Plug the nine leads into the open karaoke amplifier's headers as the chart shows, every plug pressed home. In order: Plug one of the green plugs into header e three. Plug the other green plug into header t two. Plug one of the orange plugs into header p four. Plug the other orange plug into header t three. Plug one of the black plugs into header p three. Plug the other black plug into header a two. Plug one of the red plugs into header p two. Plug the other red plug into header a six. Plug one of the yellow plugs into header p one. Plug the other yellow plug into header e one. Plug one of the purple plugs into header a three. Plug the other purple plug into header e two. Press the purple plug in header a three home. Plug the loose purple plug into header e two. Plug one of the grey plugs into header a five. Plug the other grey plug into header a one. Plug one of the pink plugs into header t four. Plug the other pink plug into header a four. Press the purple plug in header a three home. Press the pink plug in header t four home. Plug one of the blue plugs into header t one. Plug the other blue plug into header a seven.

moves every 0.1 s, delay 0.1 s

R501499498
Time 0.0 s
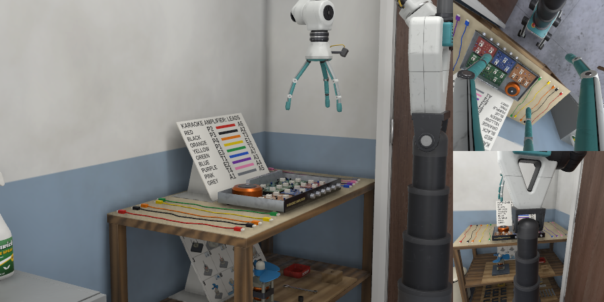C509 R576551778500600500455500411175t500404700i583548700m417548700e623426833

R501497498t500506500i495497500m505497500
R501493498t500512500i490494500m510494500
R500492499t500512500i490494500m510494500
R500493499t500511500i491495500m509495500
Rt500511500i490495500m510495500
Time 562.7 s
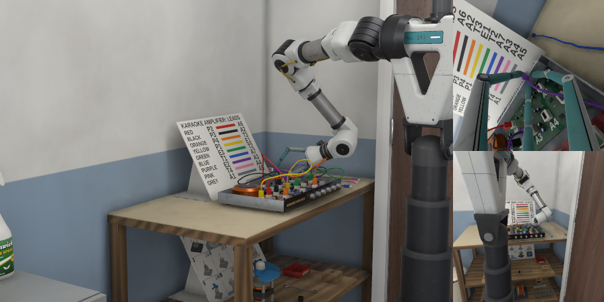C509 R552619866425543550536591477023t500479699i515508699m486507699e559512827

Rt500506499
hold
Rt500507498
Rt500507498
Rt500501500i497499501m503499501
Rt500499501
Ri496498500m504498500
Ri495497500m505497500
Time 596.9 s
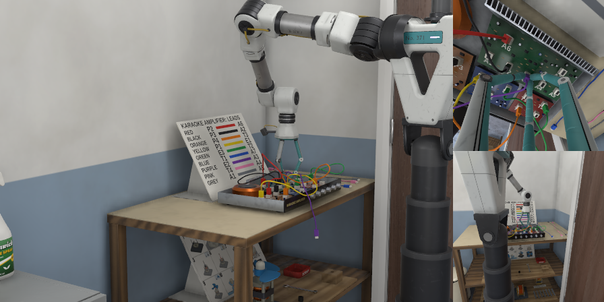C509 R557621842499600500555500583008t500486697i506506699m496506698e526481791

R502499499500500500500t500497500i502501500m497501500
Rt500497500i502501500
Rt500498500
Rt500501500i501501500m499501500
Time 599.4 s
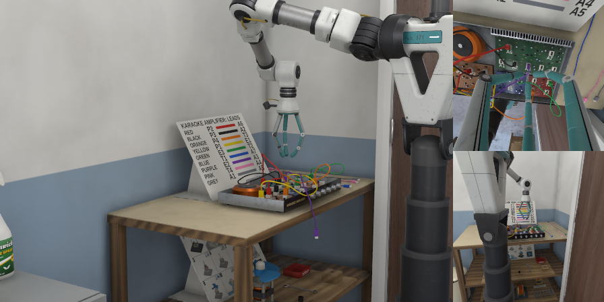C509 R558597839500600501586499552024t500481700i516509700m484509700e522471776

R510485487500546500500e497499488
R509486487500546500500
R510487487500546500500
R510487487500546500500
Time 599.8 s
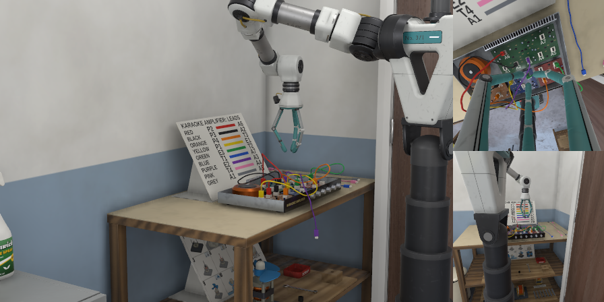C509 R560593835500600501600500503024t500481700i516509700m484509700e521470771

R510487487500545500500
R509488488500541500500
R508490490500535500500
R506492492500527500500
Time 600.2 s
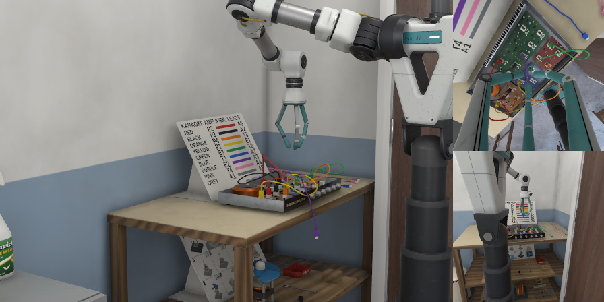C509 R563589831501600501589500454024t500481700i516509700m484509700e520470766

R505494494500520500500e500499498
R504496496500512500500e500499500
hold
hold
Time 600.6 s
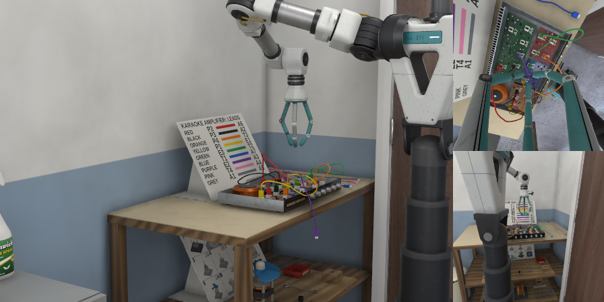C509 R564587829501600501574500432024t500481700i516509700m484509700e520469764

hold
hold
B502503501
B507510503
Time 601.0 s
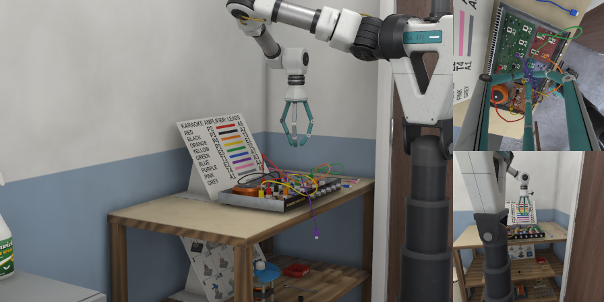C509 R564587829501600501572500431024t500481700i516509700m484509700e520469764

B514522505
B521534508
B527544511
B531551513
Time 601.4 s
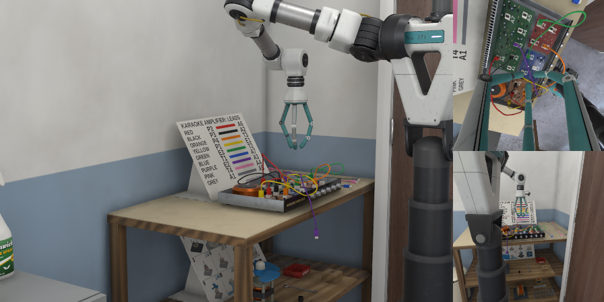C509 R563588817502600500574499432024t500481700i516509700m484509700e520469752

B534555513
B535555514
B534553514
B531548513
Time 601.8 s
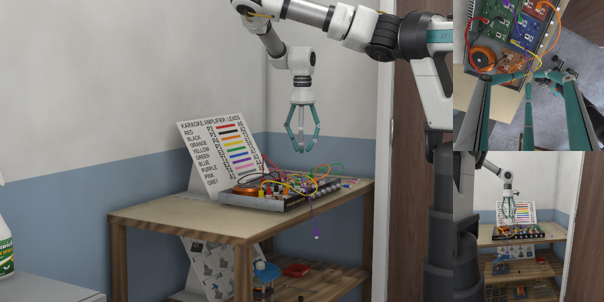C509 R565586785501600501576500435024t500481700i516509700m484509700e523468722

B526541511
B521532508
B514522506
B507510503
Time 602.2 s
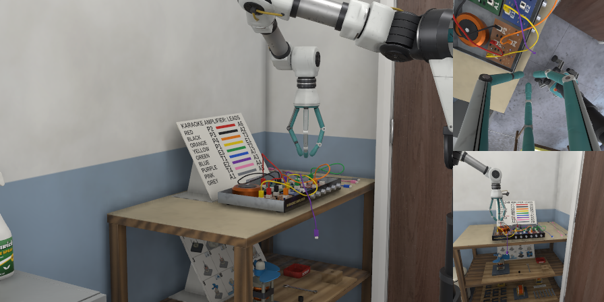C509 R566586764501600501578500438024t500481700i516509700m484509700e526469698

hold
hold
hold
hold
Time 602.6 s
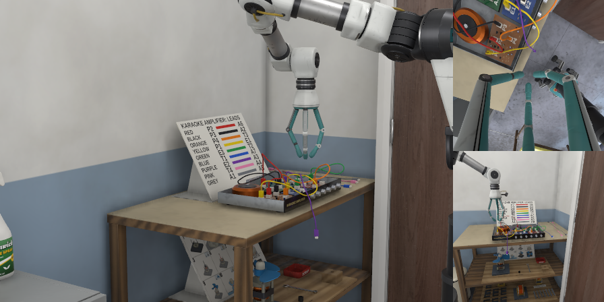C509 R564587764501600501578499438024t500481700i516509700m484509700e526470695

hold
hold
hold
hold
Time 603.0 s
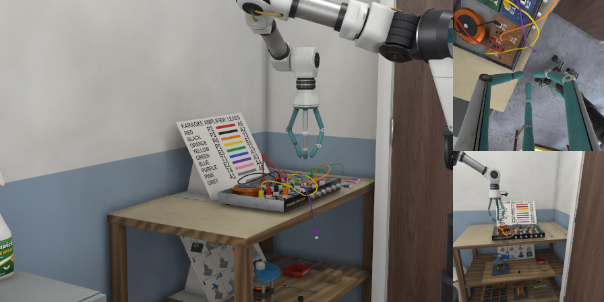C509 R565587763501600501578500438024t500481700i516509700m484509700e526469694

R501499500
hold
hold
hold
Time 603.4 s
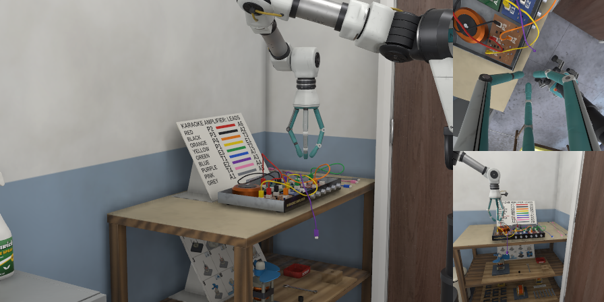C509 R565587763501600501578500438024t500481700i516509700m484509700e526469694

R507503500500506501500
R512509500501512502500
R519515500501521504500
R524520501501526505500
R528524501501531507500
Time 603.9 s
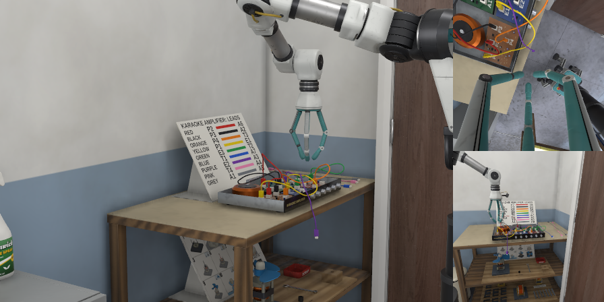C509 R567589763500600502571501430024t500481700i516509700m484509700e526470697

R531528501501535507500
R532532501500536508500
R532536501500536509500
R530542503499534510500
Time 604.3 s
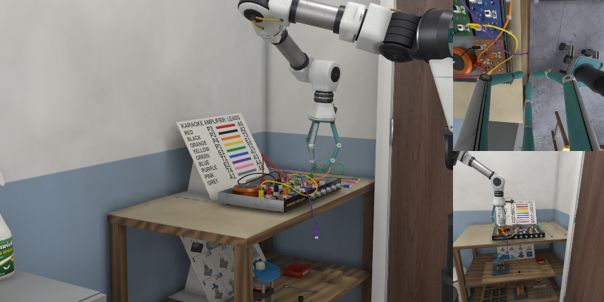C509 R576598763493600504541506409024t500481700i516509700m484509700e528474710

R527549505499532511500
R520556507499527512500
R513561508500521511500
R504563509501515510500
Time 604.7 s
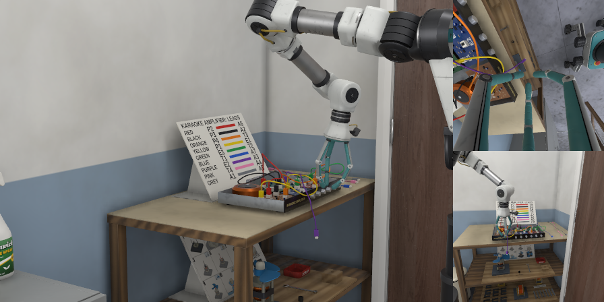C509 R583613765484598507504508400024t500481700i516509700m484509700e534483732

R496561511501510508500
R490554510501506505500
R486545509
R487534506
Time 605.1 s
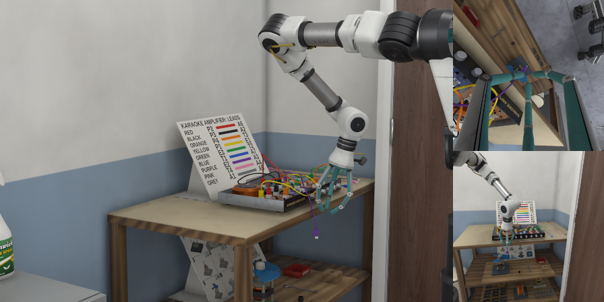C509 R583634769475596510489508401024t500481700i516509700m484509700e544496748

R489524504
R494513502
hold
R500501499
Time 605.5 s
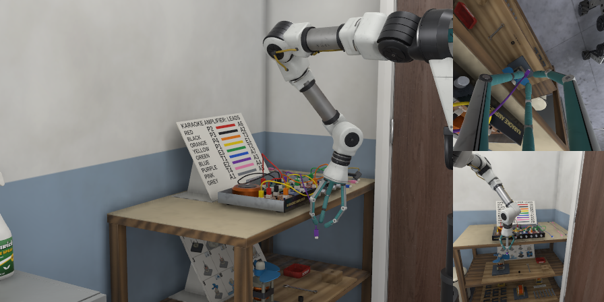C509 R579643771475596511488508401024t500481700i516509700m484509700e547500751

hold
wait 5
R500498498
hold
hold
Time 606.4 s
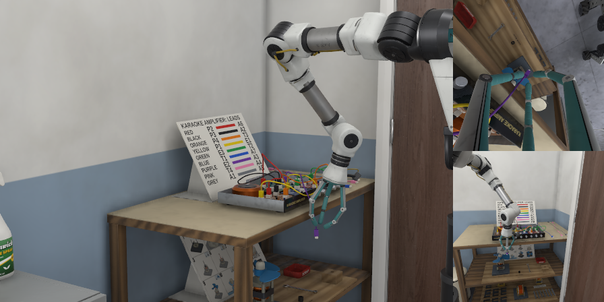C509 R579644771475596511488508401024t500481700i516509700m484509700e548500751

hold
hold
R498504500498501500500t500501500
R495510501497502500500
R493514502497502501500
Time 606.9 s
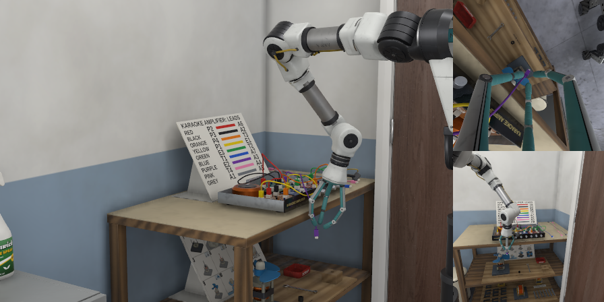C509 R578644771475596510488508401024t500482700i516509700m484509700e547500751

R493515503497501500500
R495513502
R497510501499500500500
hold
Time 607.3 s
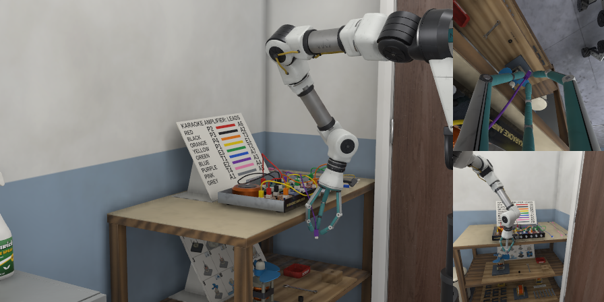C509 R576649772475596508487504401024t500482700i516509700m484509700e549502753

R500502499
hold
hold
Rt500503500i497498500m503498500
R500499499t500505500i495497500m505497500
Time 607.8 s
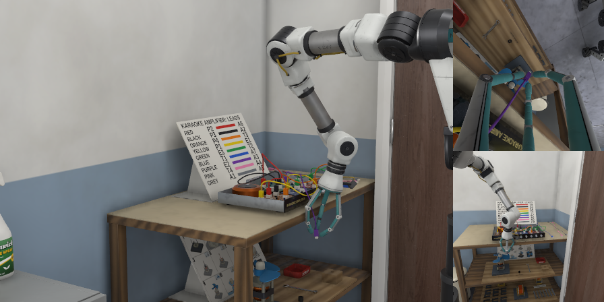C509 R576651772475596508487504401023t500483700i516509700m484509700e550503754

Rt500505500m505497500
Rt500505500i495497500m505497500
Rt500501500i495497500m505497500
Rt500502499i497498499m504498499
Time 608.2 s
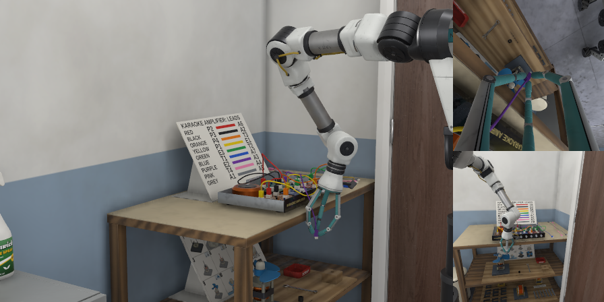C509 R575651772475596508487504401013t500488700i511507700m489506700e550503754

Rt500507497i493496496m508495496
Ri495497497
Rt500506499i497498499m504496498
Rt500505499i498497499
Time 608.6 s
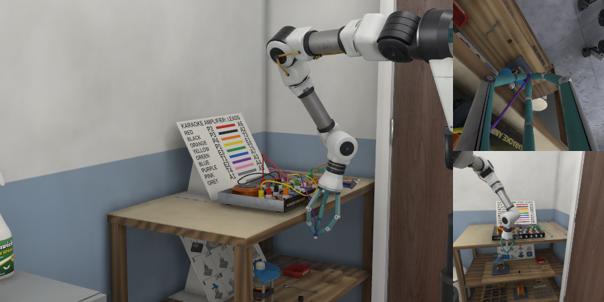C509 R575651772475596508487504401008t500489699i508505699m491506699e550503754

Rm504495498
hold
hold
R501498498t500510496i492495497m510491495
R502497498t500516494i484491493m518486491
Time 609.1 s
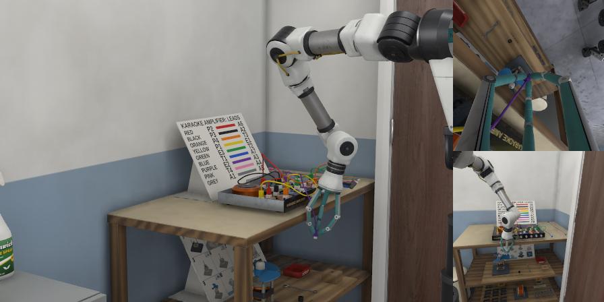C509 R575651772475596508487504401009t500489699i509505699m491506700e550503754

R504495497t500520492i479488490m523483488
R505493496
R506492496i481488491m523482488
R506491496
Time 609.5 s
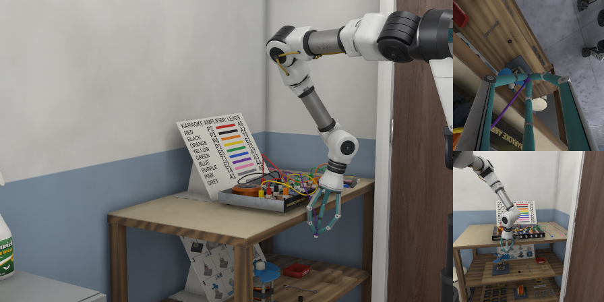C509 R576650771475596508487504401005t500490699i506504698m492505699e550503754

R505493497
hold
hold
hold
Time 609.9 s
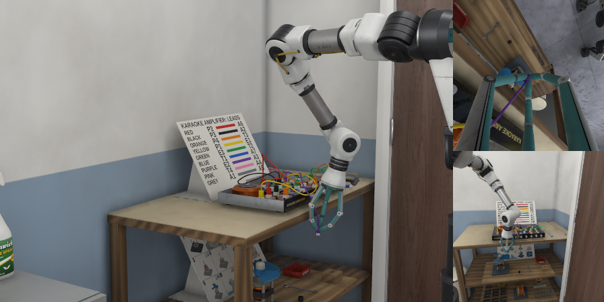C509 R577648771475596508487504401005t500490699i506504698m492505699e549502753

Ri482489492m522481488
hold
hold
R501488499t500518493i484489493m521482488
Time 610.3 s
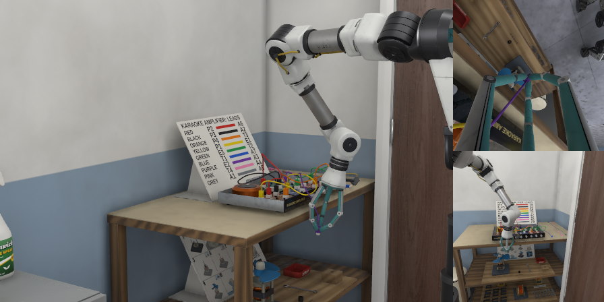C509 R578648771475596508487504401005t500490699i506504698m491505699e549502753

R501475499i486490494m520482489
R502459499t500517494
R502448499i487490494m519483490
R502439501i487491494
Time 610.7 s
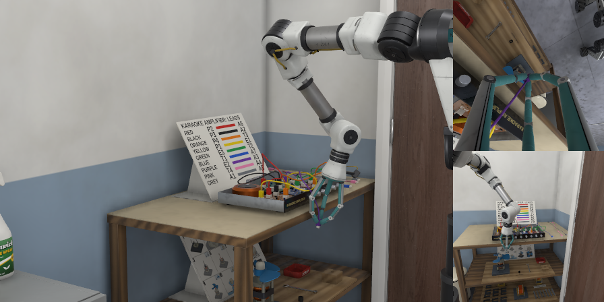C509 R578640771475596508487505401006t500490699i506504698m491504699e546498750

R501433503
R499431508500500500500t499519493i485489493m521481488
R496431514501500500500t499521491i482488491m524480486
R492436524t499523491i480486490m526478485
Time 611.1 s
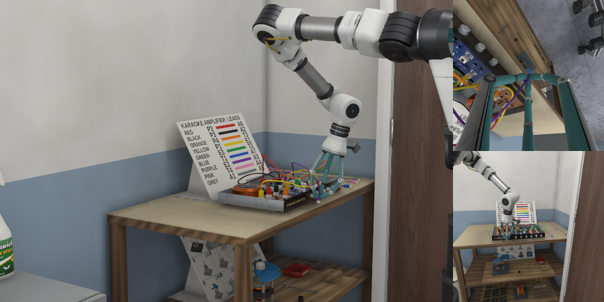C509 R578619772475596508486505401005t500490699i506504698m491504699e539488740

R489442535502500500500t499523491
R487452546t499522491i481487490
R487461554502500500500t499515494i491492495m518484490
R487471560502500500500t499515494i491492496
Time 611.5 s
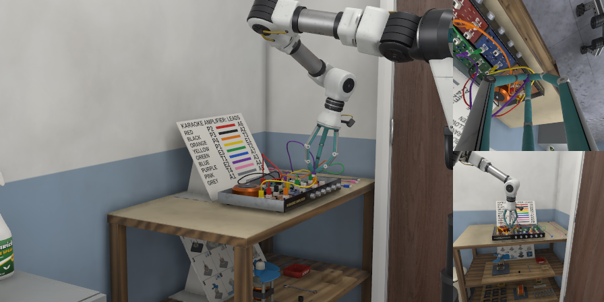C509 R574600784475596510486507401005t500490699i505504698m491504699e534481730

R488480563t499517494m519483490
R491491560502500500500t499517494
R493499552
R496504540
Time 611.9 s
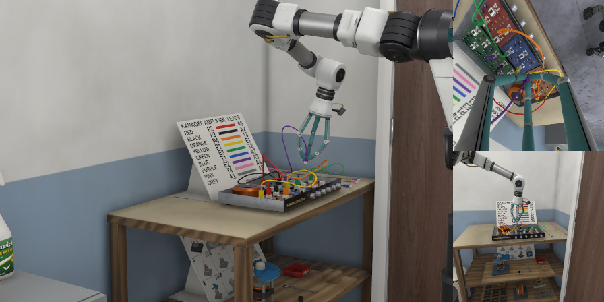C509 R571595804476596511487508401006t500490699i506504699m491504699e536484734

R498504528
R499502516t499518493i491492496m519483489
hold
R501499501502500500500
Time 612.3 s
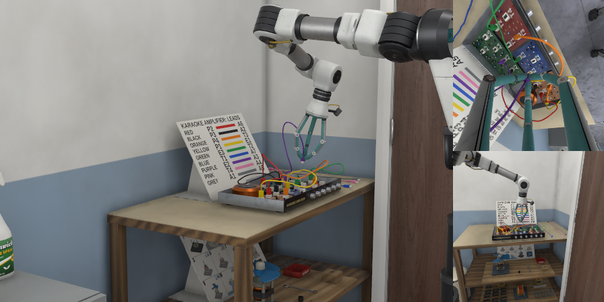C509 R570596814476596511487508401006t500490699i506504699m491504699e539488740

R501499499
hold
hold
Rt499518493i492492496m520483489
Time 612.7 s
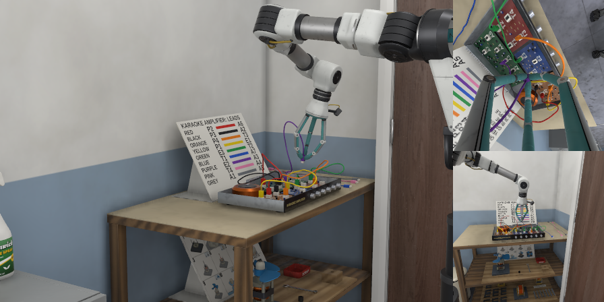C509 R570596814476596513487510401006t500490699i506504699m491504699e539487740

hold
hold
R501506499499498499500
R501515499499497498500
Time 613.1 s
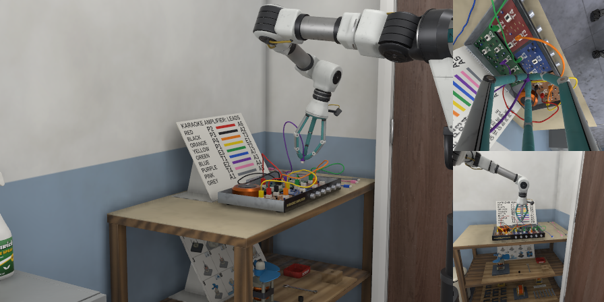C509 R570596814476596513487510401006t500490699i506504699m491504699e539487740

R501526499499497498500t499518493i493493496
R502533500
R502536499
R501535499
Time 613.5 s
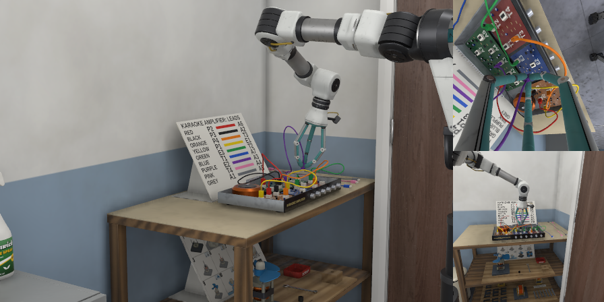C509 R570605814477597511490509401006t500490699i507504698m491504699e540489742

R501530498
R499523497t500515495i483490492m520489491
R500516497
R500510497
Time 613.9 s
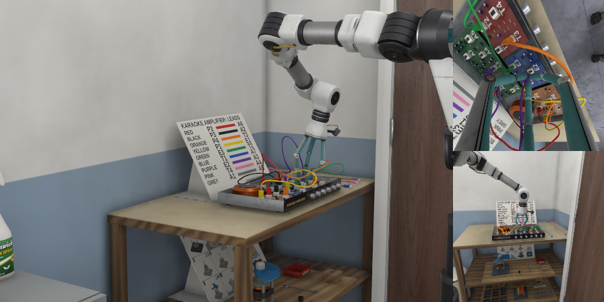C509 R570615814477597511490509401005t500490699i506504698m492505699e543493746

hold
R501501499
hold
hold
hold
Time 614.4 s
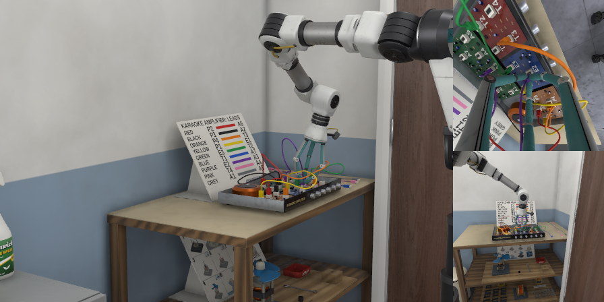C509 R570617814477597511490509401005t500490699i506504698m493506699e544493747

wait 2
R501500499500502500500t500520492i478486488m525484487
R501501499500504499500t500522491i476485487m527483485
R501502499m527482485
R500502499
R501502499500501500500t500523490i478488488m524480485
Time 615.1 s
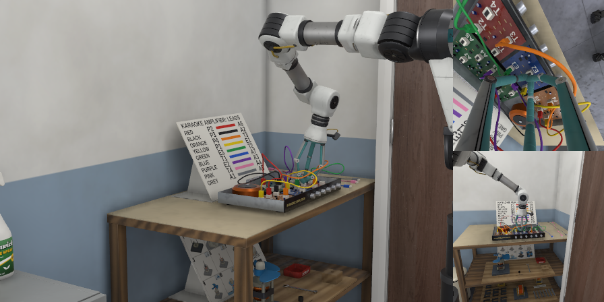C509 R570618814478597512487509401000t500493698i500499695m499507697e543493747

R501503499t500498502i506504505m494497503
Rt500500502i504503505m497496503
Rt500502501i503502504m498495502
Rt500506500i499500502m503494500
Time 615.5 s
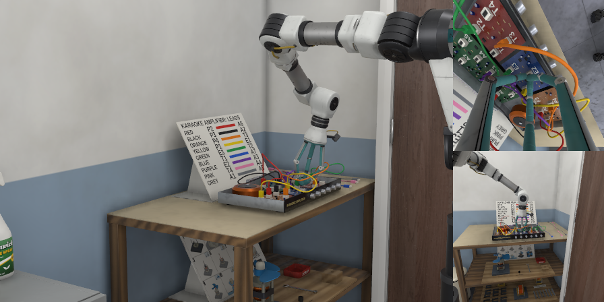C509 R570619814478597512486509401001t500490700i502501699m494506700e544494747

Rt500506499i496498500m506495499
Rt500507499m507495499
Rt500508499m508495498
Rt500508499m507495498
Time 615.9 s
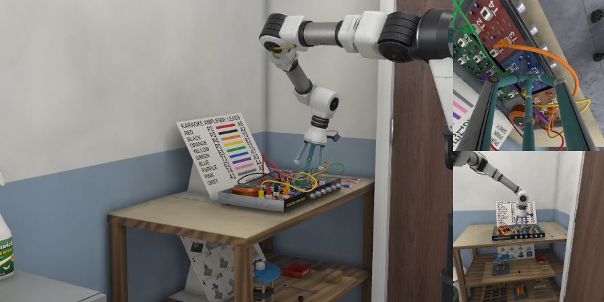C509 R570619814478597512486509401000t500493701i503502701m494504702e544494747

Rt500510496i490494495m513492494
Rt500522490i474485487m529483485
Rt500533483i461477476m542475474
Rt500535481i457474472m545474470
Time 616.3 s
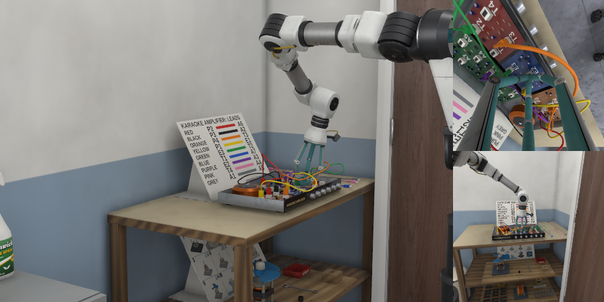C509 R570619814478597512486509401000t500496700i503503700m495503702e544494747

hold
Rt500533483
hold
Ri465471474
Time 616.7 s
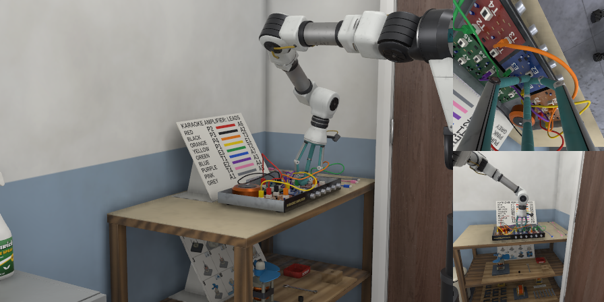C509 R570619814478597512486509401017t500510694i480501692m504487695e544494747

Rt500511494i495483492m520500491
Ri501486498m516503494
hold
Rt500478511i537507517m479524513
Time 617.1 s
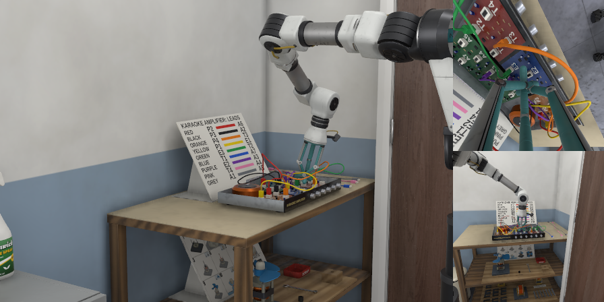C509 R570619814478597512486509401044t500520688i465494682m519477686e544494747

Ri537507517m479524514
Rt500479510
hold
hold
